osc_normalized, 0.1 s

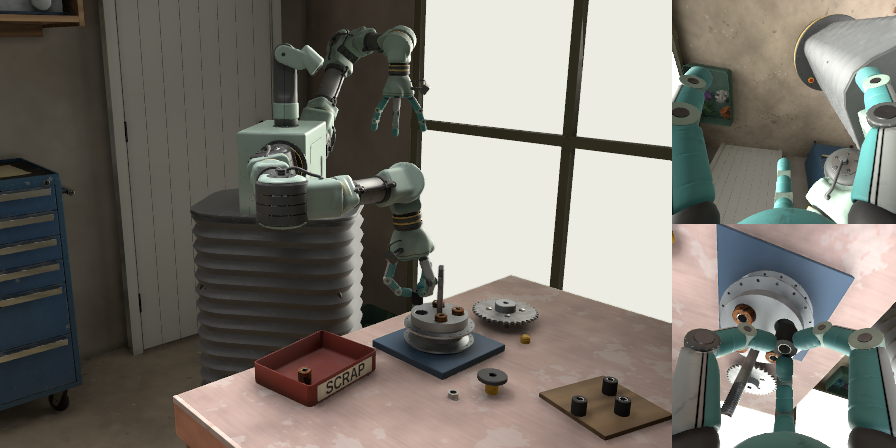R 389 -364 127, 16 2 -99, -60 79 -8, 19, tips 0 -17 131, 16 9 132, -15 9 131. L 291 248 398, 0 0 -100, 0 -100 0, 142, tips 0 82 147, 71 -41 147, -71 -41 147. Base. Camera 442 -1701 636, -16 95 -26, 99 17 0

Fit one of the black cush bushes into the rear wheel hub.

[0.009, 0.003, -0.010, 0.000, 0.000, 0.000, 0.94, 0.000, -0.003, 0.006, -0.006, -0.002, -0.008, 0.000, 0.000, 0.000, 0.000, 0.000, 0.000, 0.000, 0.000, 0.000, -1.00, 0.000, 0.000, 0.000, 0.000, 0.000, 0.000, 0.000, 0.000, 0.000, 0.000, 0.000, 0.000]
